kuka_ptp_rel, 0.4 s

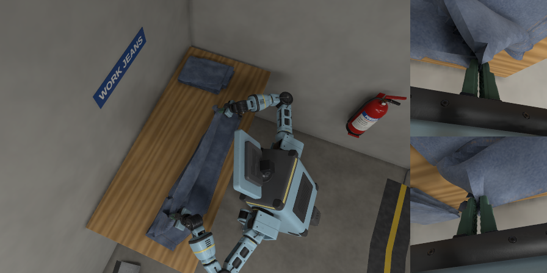R joints 140 78 -90 122 -110 72 -132, 556 -388 933, 67 -2 -74, 3 100 -1, 7. L joints 136 79 -84 123 71 -73 46, 549 384 936, 67 0 -74, 0 100 0, 5. Torso joints 263. Base. Camera 282 558 2562, 16 -40 -90, -92 -39 0

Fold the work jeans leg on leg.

R: PTP_REL {A1 -6.08, A2 7.25, A3 -2.87, A4 9.23, A5 -16.54, A6 -10.63, A7 8.24}
R: GRIP(7.4)
L: PTP_REL {A1 -6.27, A2 7.16, A3 -3.12, A4 8.95, A5 -16.31, A6 11.90, A7 8.70}
L: GRIP(0.0)
